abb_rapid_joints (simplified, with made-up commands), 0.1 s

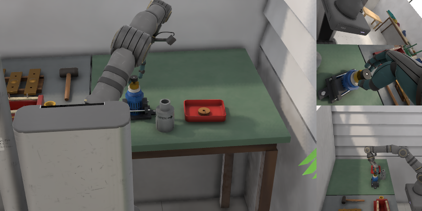R joints 40 46 28 60 5 106 -135, 460 -135 137, 0 0 -100, -51 86 0, 32, tips 13 17 105, 20 61 105, 5 61 105. Torso joints 475. Base. Camera -970 -88 935, 84 -7 -53, -9 -100 -1
MoveAbsJ [40.1,46.2,27.7,59.5,5.4,105.6,-135.3], v10, fine, tool0;
g_MoveTo 31.5;
Set_thumb [12.7,17.0,104.7];
Set_index [20.4,61.1,104.9];
Set_middle [5.0,61.1,104.9];
Set_torso [474.9];
Set_base [0.0,0.0,0.0];

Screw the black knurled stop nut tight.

MoveAbsJ [40.1,46.2,27.7,59.5,5.5,105.7,-135.4], v10, fine, tool0;
g_MoveTo 30.4;
Set_thumb [12.6,19.0,104.7];
Set_index [20.6,60.2,104.9];
Set_middle [5.0,60.7,104.9];
Set_base [-0.1,0.0,0.0];
